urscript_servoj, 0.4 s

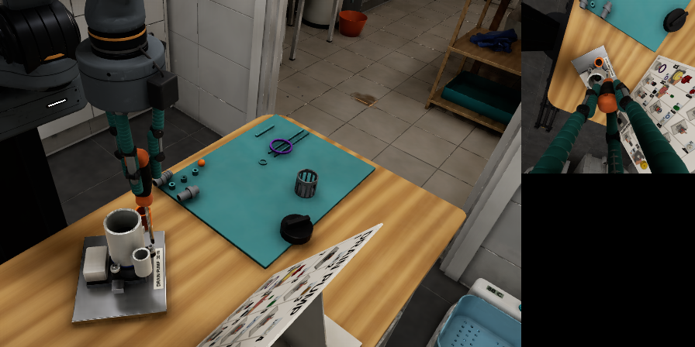R joints -36 39 4 121 -16 65 -3, 454 80 240, 1 2 -100, 32 95 2, 31. Torso joints 777. Base. Camera 880 -180 672, -47 60 -65, 74 67 8
servoj([-0.6222, 0.6843, 0.0619, 2.1108, -0.2853, 1.1290, -0.0603])
rq_move(194)
set_torso([0.777])
set_base([0.000, 0.000, 0.0000])

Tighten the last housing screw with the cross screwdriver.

servoj([-0.5211, 0.5342, 0.0502, 2.1451, -0.2820, 1.1194, -0.6639])
rq_move(218)
